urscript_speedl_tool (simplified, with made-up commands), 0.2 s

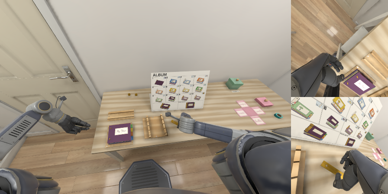R 244 646 294, 0 100 0, 53 0 85, 19, tips 16 24 107, 17 70 108, 6 44 74, -10 40 66, -21 39 60. L -357 576 242, 87 48 -5, 48 -87 4, 12, tips 15 -33 124, 23 -61 125, 6 -60 125, -10 -40 66, -21 -39 60. Base. Camera 675, 0 77 63, 100 0 0

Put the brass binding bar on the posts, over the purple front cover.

right: speedl(in_tool([0.013, -0.003, 0.099, -0.02, 0.01, 0.00]), a=5)
right: rq_move(206)
right: set_thumb([0.000, 0.000, 0.000])
right: set_index([0.000, 0.000, 0.000])
right: set_middle([0.000, 0.000, 0.000])
right: set_ring([0.000, 0.000, 0.000])
right: set_little([0.000, 0.000, 0.000])
left: speedl(in_tool([0.000, 0.000, 0.000, 0.00, 0.00, 0.00]), a=5)
left: rq_move(222)
left: set_thumb([0.000, 0.000, 0.000])
left: set_index([0.000, 0.000, 0.000])
left: set_middle([0.000, 0.000, 0.000])
left: set_ring([0.000, 0.000, 0.000])
left: set_little([0.000, 0.000, 0.000])
set_base([0.000, 0.000, 0.00])
